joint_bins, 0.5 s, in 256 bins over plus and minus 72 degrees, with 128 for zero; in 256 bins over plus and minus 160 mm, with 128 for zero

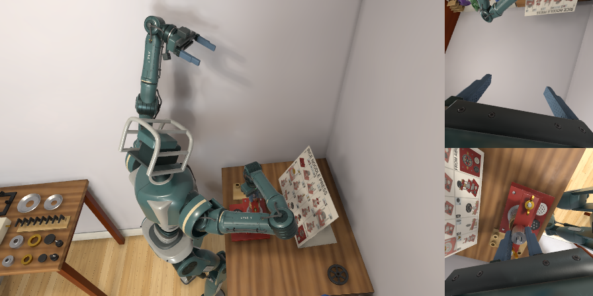R joints 122 57 -119 132 -78 78 167, 334 -213 1012, 0 0 -100, -99 14 0, 27. L joints 165 -12 127 23 114 106 156, 346 18 1670, 33 -86 -39, 91 40 -10, 110. Torso joints 414. Base. Camera -203 -772 2212, 39 55 -73, 74 -66 -10

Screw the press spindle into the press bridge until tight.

128 128 128 129 127 128 129 85 128 128 128 128 128 128 128 255 128 128 128 128
